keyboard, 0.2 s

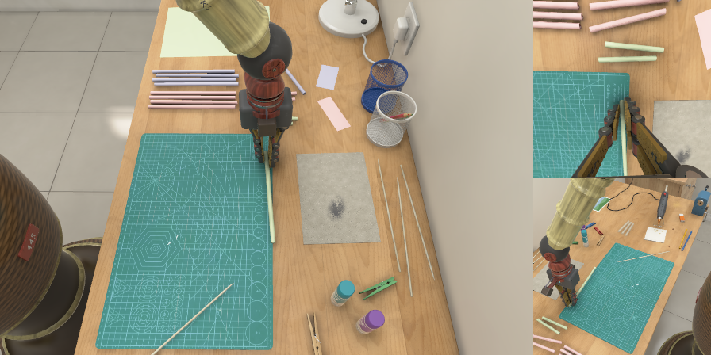R -2 648 430, 1 100 0, 100 -1 6, 10. Camera 1421, 0 87 50, 100 0 0

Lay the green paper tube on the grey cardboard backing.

> x1
